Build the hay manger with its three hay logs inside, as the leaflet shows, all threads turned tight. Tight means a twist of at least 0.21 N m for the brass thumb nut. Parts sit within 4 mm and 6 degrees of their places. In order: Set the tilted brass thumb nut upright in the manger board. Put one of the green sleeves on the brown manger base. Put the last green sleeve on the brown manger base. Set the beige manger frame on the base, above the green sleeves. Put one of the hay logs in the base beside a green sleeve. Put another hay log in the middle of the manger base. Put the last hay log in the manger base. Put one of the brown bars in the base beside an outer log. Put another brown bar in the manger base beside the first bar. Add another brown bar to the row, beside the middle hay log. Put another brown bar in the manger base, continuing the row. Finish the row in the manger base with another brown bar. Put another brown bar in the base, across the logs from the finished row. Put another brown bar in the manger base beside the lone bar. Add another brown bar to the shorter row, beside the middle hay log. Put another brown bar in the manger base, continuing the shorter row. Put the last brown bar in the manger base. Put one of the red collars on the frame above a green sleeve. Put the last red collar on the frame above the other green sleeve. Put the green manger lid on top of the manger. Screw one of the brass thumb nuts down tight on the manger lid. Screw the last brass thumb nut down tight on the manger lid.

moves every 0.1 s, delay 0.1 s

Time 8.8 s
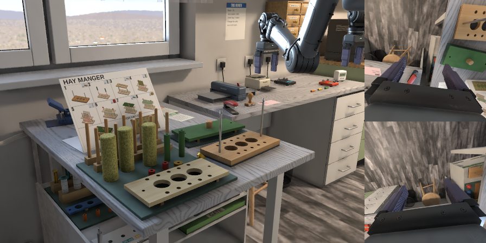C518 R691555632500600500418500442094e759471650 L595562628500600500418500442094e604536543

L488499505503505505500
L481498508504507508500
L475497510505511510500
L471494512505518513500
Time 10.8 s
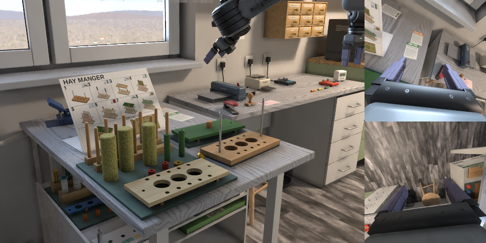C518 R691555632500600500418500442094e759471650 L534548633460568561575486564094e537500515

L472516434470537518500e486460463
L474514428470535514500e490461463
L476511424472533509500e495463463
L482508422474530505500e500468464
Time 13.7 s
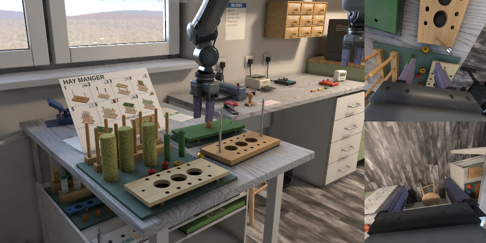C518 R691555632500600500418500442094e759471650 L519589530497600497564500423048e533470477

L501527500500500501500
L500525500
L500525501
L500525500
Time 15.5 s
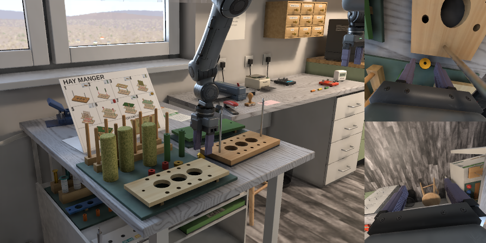C518 R691555632500600500418500442094e759471650 L519617530496600496564500423048e533487490

L500510500
L500508499
hold
L500501500
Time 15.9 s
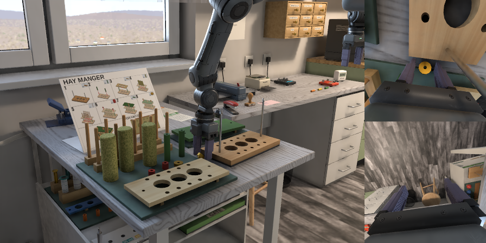C518 R691555632500600500418500442094e759471650 L519622531496600496564500423048e534490492

L500500500500500500474
L500500500
hold
hold
hold
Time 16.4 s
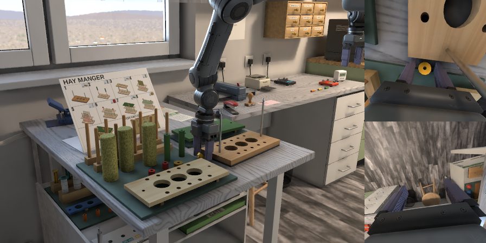C518 R691555632500600500418500442094e759471650 L519622531496600496564500423044e534491492

hold
hold
hold
L500488500
L499476500
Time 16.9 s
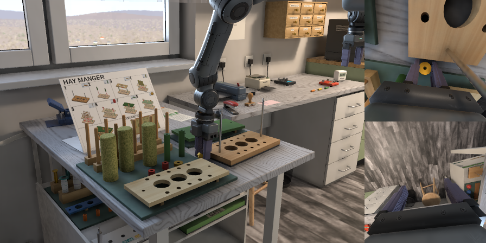C518 R691555632500600500418500442094e759471650 L519622531496600497564500423030e534491493

L497466498
L497463497501499499500
L498473498503496498500
L499487499506492498500
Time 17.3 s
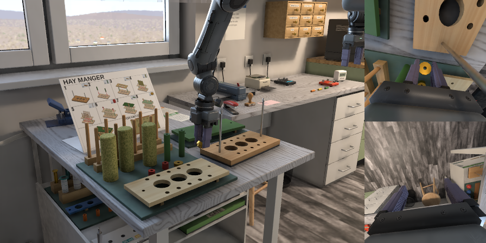C518 R691555632500600500418500442094e759471650 L518609530496600497564501423030e533482485

L499495500508491498500
L498496500508490497500
L497495499508490497500
L498496499509490498500
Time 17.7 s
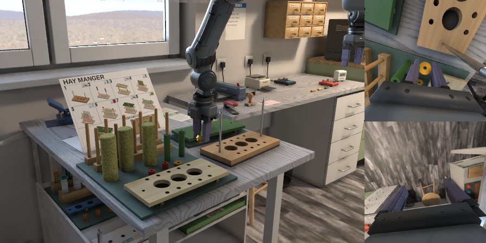C518 R691555632500600500418500442094e759471650 L518605530499600507574505433030e534478479

L498496499509489498500
L497495499509488497500
L496494499511488497500
L496495498512487497500
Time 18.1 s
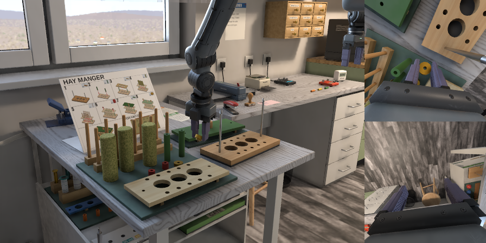C518 R691555632500600500418500442094e759471650 L516603530501598521584510447030e535474474

L496495497512486496500
L495494497512485496500
L495493498512485497500
L495493497512486497500
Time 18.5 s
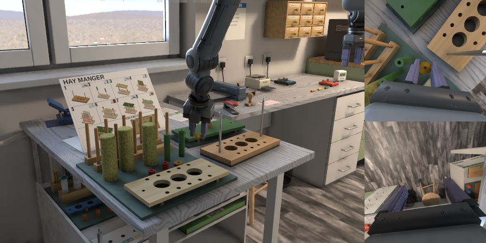C518 R691555632500600500418500442094e759471650 L514600529500593538594513469030e537471469

L495493498512486497500
L494493497511486497500
L494494497511487497500
L495495498510488497500
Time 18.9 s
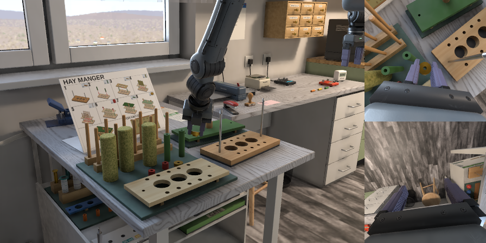C518 R691555632500600500418500442094e759471650 L512597528495585553599511492030e538469466

L496496499508490498500
L497497499507492498500
L498498499506493498500
L498498499505494499490
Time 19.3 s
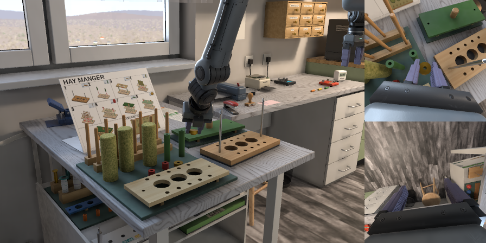C518 R691555632500600500418500442094e759471650 L510595527489577562599507509030e539470465

L498499499504495499500
L498499499504495499500
L498499500504496499500
L499499500503496499500
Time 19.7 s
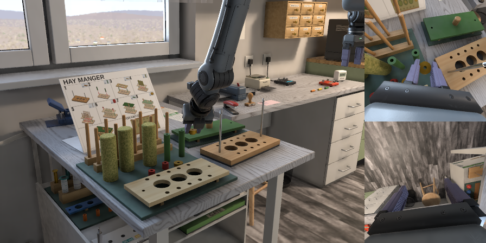C518 R691555632500600500418500442094e759471650 L509595526485573566598504518029e539471466

L499499500503496499500
L499500499503496500500
L498500499503497500500
L499500500503497499500
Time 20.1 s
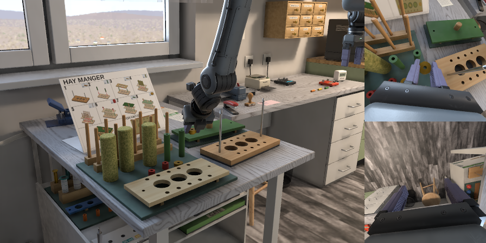C518 R691555632500600500418500442094e759471650 L509595526482570569597502524029e539473466

L498504499502498499500
L497510498501498500500
L498523498
L500536499
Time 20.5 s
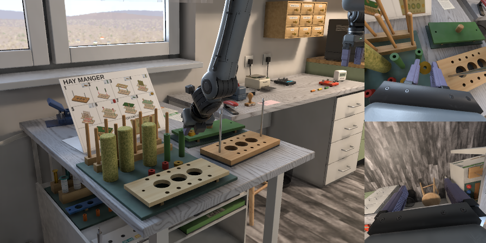C518 R691555632500600500418500442094e759471650 L508597526480568570596500527029e539476467

L501537500e503537518
L501532500
L499523500
L500516499
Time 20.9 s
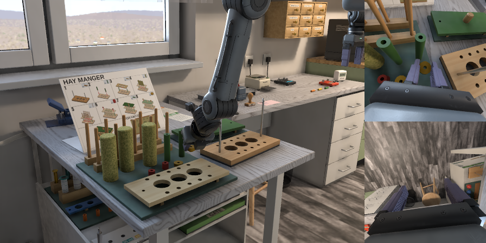C518 R691554632500600500418500442094e759471650 L508612526480568571596500527029e541491474

L499508500
hold
hold
L500499499
